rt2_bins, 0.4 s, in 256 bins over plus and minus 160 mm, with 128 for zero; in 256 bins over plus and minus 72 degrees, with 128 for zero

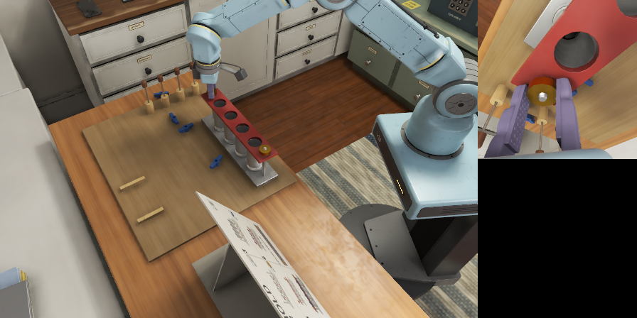R 667 -159 994, 0 0 -100, 17 99 0, 28. Camera 640 693 1703, -4 -64 -76, -100 8 -2

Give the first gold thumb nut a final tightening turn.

0 134 123 128 128 128 51 185
